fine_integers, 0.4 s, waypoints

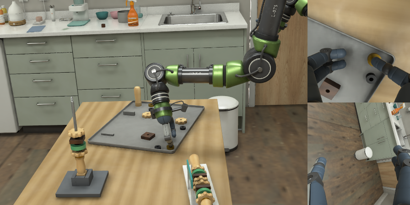R 496 -231 241, 83 -12 -54, 38 -58 72, 126, tips 0 -75 146, 12 74 147, -12 74 147. L 325 489 14, -9 -17 -98, -73 68 -5, 43, tips 0 31 129, 12 -29 131, -12 -30 131. Base. Camera -695 1393 675, 72 -59 -35, -65 -76 -6
49568,-23079,24052,21403,10169,10840,12610,0,-7488,14558,1152,7370,14671,-1151,7370,14671,32500,48861,1409,11871,-27356,1797,4320,0,3078,12938,1151,-2950,13094,-1151,-2956,13084,0,0,0

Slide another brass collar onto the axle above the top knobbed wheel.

49591,-23068,24036,21413,10169,10840,12610,0,-7483,14560,1152,7361,14675,-1151,7361,14675,33499,47872,1698,11860,-27355,1821,4312,0,3106,12970,1152,-2959,13085,-1151,-2966,13075,4,-7,-5
